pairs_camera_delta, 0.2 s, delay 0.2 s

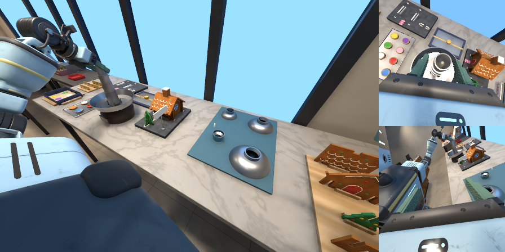R 293 36 152, -90 -12 43, 44 -33 84, 110. L -414 -264 590, 22 12 97, 95 19 -24, 61. Base. Camera 437, 0 -77 -64

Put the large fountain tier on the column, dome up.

R: position x=+0 y=+0 z=+0 | L: position x=-3 y=-1 z=-17 rotation rx=+0.1 ry=+0.0 rz=-0.1 | base forward=+0 left=+0 turn_left=+0.0
